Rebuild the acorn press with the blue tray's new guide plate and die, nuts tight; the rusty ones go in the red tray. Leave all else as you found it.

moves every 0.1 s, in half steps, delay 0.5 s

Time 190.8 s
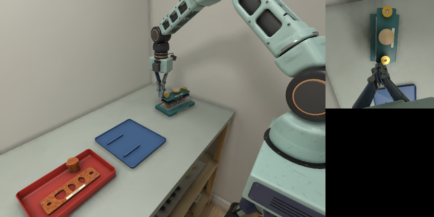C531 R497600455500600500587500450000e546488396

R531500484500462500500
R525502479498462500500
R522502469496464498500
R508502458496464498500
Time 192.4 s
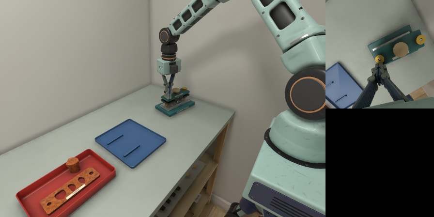C531 R506601448501600500586499551000e559483398

R502500536502464500500
R516500537502464500500
R522500529500464500500
R523500523500464500500
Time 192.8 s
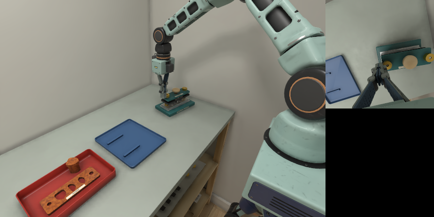C531 R499601451500600500567500575000e557488401

R531502514500464500500
R542502504500464498500
R544502492498464498500
R533500488500464500500
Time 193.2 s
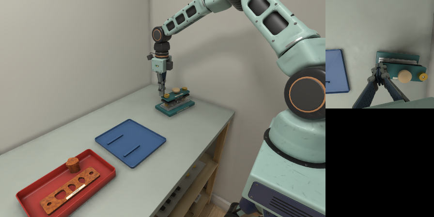C531 R498601457500600500544500590000e558493405

R523500479498464498500e530488500
R518500469498464498500
R508500458498462500500
R500500460498464502500
